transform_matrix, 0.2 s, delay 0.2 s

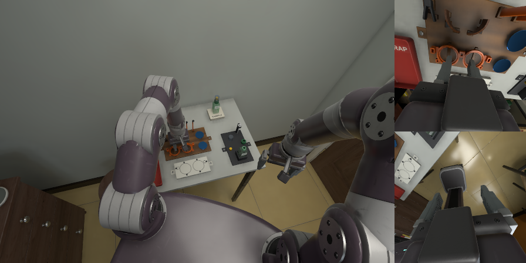R 330 -162 312, 0 0 -100, 0 -100 0, 94. L 447 245 53, 0 0 -100, 51 -86 0, 40. Base. Camera 10 21 931, 53 16 -84, 29 -96 0
right matrix: 1.000 0.000 -0.002 0.330 0.000 -1.000 -0.001 -0.162 -0.002 0.001 -1.000 0.312; gripper: 0.094
left matrix: 0.862 0.508 0.001 0.447 0.508 -0.862 0.002 0.245 0.002 -0.001 -1.000 0.053; gripper: 0.040
base: 0.000 0.000 0.000

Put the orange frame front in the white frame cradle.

left matrix: 0.862 0.508 0.001 0.448 0.508 -0.862 0.002 0.243 0.002 -0.001 -1.000 0.040
